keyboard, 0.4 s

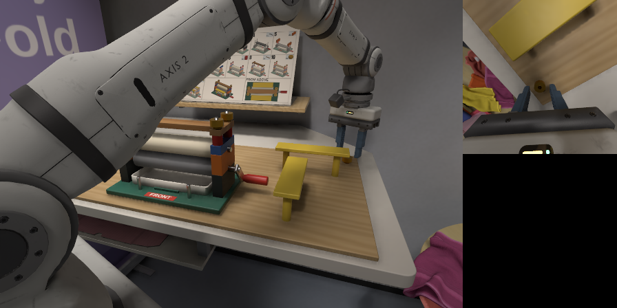R 307 255 660, 0 100 1, -66 -1 75, 40. Camera 299, -1 36 93, 100 2 0

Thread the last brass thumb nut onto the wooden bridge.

> f15
